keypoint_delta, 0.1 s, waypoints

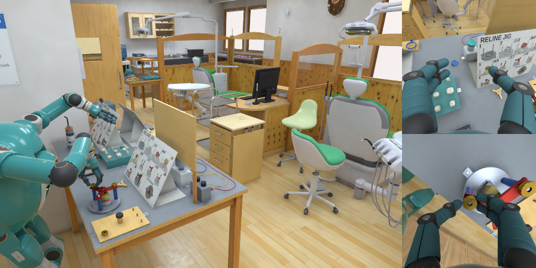R -542 702 1194, 2 100 1, 99 -2 -14, 26, tips 0 -22 145, 12 21 147, -12 22 147. L -520 487 1554, 80 57 18, 25 -5 -97, 73, tips 0 46 145, 12 -45 147, -12 -44 147. Base. Camera 801, 0 35 94, 100 1 0

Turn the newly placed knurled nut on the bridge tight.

R501500499498500475501500525t500499500i500501500m500500500 L500500500501500496499500504t500501500i500499500m500500500 B500500500
